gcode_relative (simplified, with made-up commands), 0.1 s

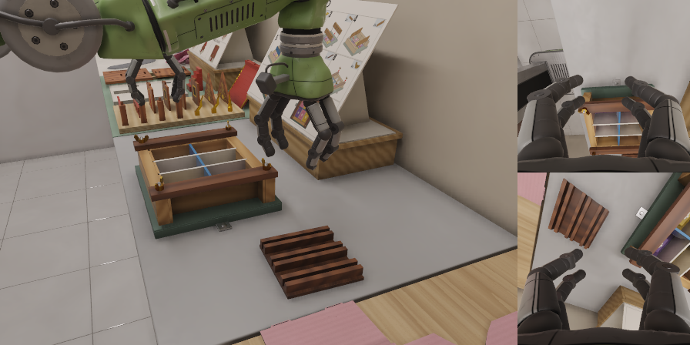R 622 -200 151, 0 0 -100, -50 87 0, 60, tips 18 -38 147, 18 38 147, -18 38 146, -18 -38 147. L 472 201 151, 0 0 -100, 100 -9 0, 60, tips 18 38 147, 18 -38 146, -18 -38 147, -18 38 147. Base. Camera 351 -714 407, 33 83 -45, 93 -37 -1

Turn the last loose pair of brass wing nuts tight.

M2
